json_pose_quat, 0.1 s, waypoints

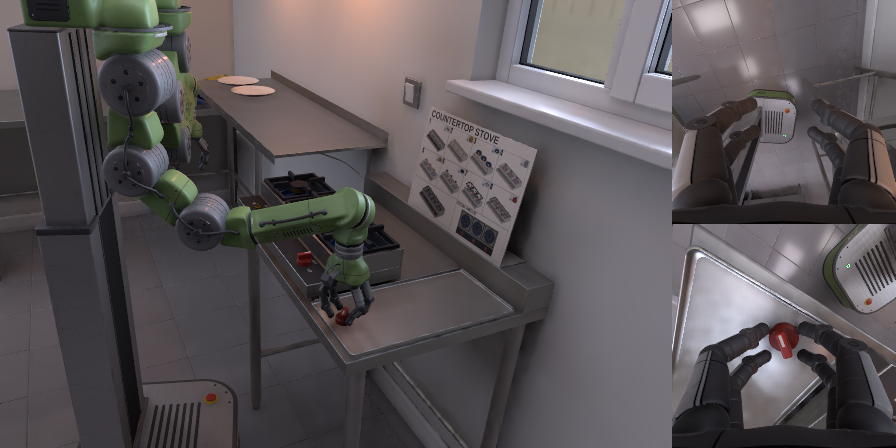R 484 -269 28, 0 0 -100, -75 66 0, 31, tips 18 -24 147, 18 24 147, -18 24 147, -18 -24 146. L 90 453 121, 0 0 -100, 100 6 0, 60, tips 18 38 147, 18 -38 146, -18 -38 146, -18 38 146. Base. Camera 279 -1262 728, 16 89 -43, 99 -15 5
{"right": {"position": [0.484, -0.269, 0.028], "rotation": [0.000, -0.411, 0.911, 0.002], "gripper": 0.031, "thumb": [0.018, -0.024, 0.147], "index": [0.018, 0.024, 0.147], "middle": [-0.018, 0.024, 0.147], "ring": [-0.018, -0.024, 0.146]}, "left": {"position": [0.090, 0.453, 0.121], "rotation": [0.000, 0.686, 0.727, 0.000], "gripper": 0.060, "thumb": [0.018, 0.038, 0.147], "index": [0.018, -0.038, 0.146], "middle": [-0.018, -0.038, 0.146], "ring": [-0.018, 0.038, 0.146]}, "base": [0.000, 0.000, 0.000]}

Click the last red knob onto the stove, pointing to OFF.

{"right": {"position": [0.482, -0.269, 0.020], "rotation": [0.002, -0.412, 0.911, 0.000], "index": [0.018, 0.023, 0.147]}, "left": {"position": [0.090, 0.454, 0.121], "rotation": [0.001, 0.687, 0.727, 0.000], "index": [0.018, -0.039, 0.147], "middle": [-0.018, -0.039, 0.147], "ring": [-0.018, 0.039, 0.147]}, "base": [0.000, 0.000, -0.001]}
